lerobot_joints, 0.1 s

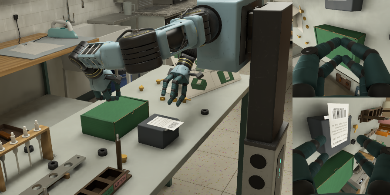R joints 69 37 -110 138 31 -38 31, 240 78 147, 3 74 -67, 3 67 74, 51, tips 19 -33 131, 19 34 131, -19 33 131, -19 -33 131. L joints 81 93 -94 120 -60 64 105, 373 267 202, 0 -61 -79, 0 79 -61, 0, tips 19 5 131, 19 -7 131, -19 -4 131, -19 8 131. Torso joints 819. Base. Camera -364 1256 662, 48 -80 -36, -86 -51 -4
{"right_j1.pos": 69.1, "right_j2.pos": 37.2, "right_j3.pos": -110.0, "right_j4.pos": 138.1, "right_j5.pos": 30.8, "right_j6.pos": -38.0, "right_j7.pos": 31.4, "right_grip.pos": 45, "right_thumb_x.pos": 18.6, "right_thumb_y.pos": -33.1, "right_thumb_z.pos": 131.4, "right_index_x.pos": 18.6, "right_index_y.pos": 33.8, "right_index_z.pos": 131.0, "right_middle_x.pos": -18.6, "right_middle_y.pos": 33.3, "right_middle_z.pos": 131.4, "right_ring_x.pos": -18.6, "right_ring_y.pos": -33.0, "right_ring_z.pos": 131.3, "left_j1.pos": 81.0, "left_j2.pos": 92.8, "left_j3.pos": -93.6, "left_j4.pos": 119.7, "left_j5.pos": -59.6, "left_j6.pos": 64.2, "left_j7.pos": 105.5, "left_grip.pos": 0, "left_thumb_x.pos": 18.6, "left_thumb_y.pos": 5.3, "left_thumb_z.pos": 131.0, "left_index_x.pos": 18.6, "left_index_y.pos": -7.0, "left_index_z.pos": 131.4, "left_middle_x.pos": -18.6, "left_middle_y.pos": -4.5, "left_middle_z.pos": 131.1, "left_ring_x.pos": -18.6, "left_ring_y.pos": 8.1, "left_ring_z.pos": 131.2, "t1.pos": 818.9, "forward.pos": 0.0, "left.pos": 0.0, "turn_left.pos": 0.0}

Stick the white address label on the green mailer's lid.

{"right_j1.pos": 69.6, "right_j2.pos": 37.0, "right_j3.pos": -110.0, "right_j4.pos": 137.2, "right_j5.pos": 31.9, "right_j6.pos": -37.1, "right_j7.pos": 30.9, "right_grip.pos": 45, "right_thumb_x.pos": 18.6, "right_thumb_y.pos": -33.3, "right_thumb_z.pos": 131.4, "right_index_x.pos": 18.6, "right_index_y.pos": 34.2, "right_index_z.pos": 131.1, "right_middle_x.pos": -18.6, "right_middle_y.pos": 33.0, "right_middle_z.pos": 131.5, "right_ring_x.pos": -18.6, "right_ring_y.pos": -33.3, "right_ring_z.pos": 131.3, "left_j1.pos": 80.9, "left_j2.pos": 91.8, "left_j3.pos": -93.7, "left_j4.pos": 118.6, "left_j5.pos": -59.6, "left_j6.pos": 64.3, "left_j7.pos": 105.5, "left_grip.pos": 0, "left_thumb_x.pos": 18.6, "left_thumb_y.pos": 2.2, "left_thumb_z.pos": 129.3, "left_index_x.pos": 18.6, "left_index_y.pos": -1.5, "left_index_z.pos": 129.1, "left_middle_x.pos": -18.6, "left_middle_y.pos": 0.4, "left_middle_z.pos": 128.9, "left_ring_x.pos": -18.6, "left_ring_y.pos": 3.6, "left_ring_z.pos": 129.4, "t1.pos": 818.9, "forward.pos": -38.9, "left.pos": -3.6, "turn_left.pos": -0.8}
